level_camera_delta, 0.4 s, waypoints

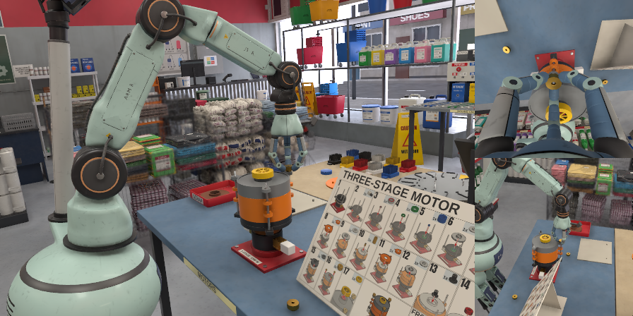R 122 285 1032, 0 100 0, -11 0 -99, 19, tips 0 -18 146, 15 8 146, -15 9 145. Base. Camera 1327, -2 24 97, 100 8 0

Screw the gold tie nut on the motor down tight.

R500500500500568500502t500498500i502501500m498502500 B500500500
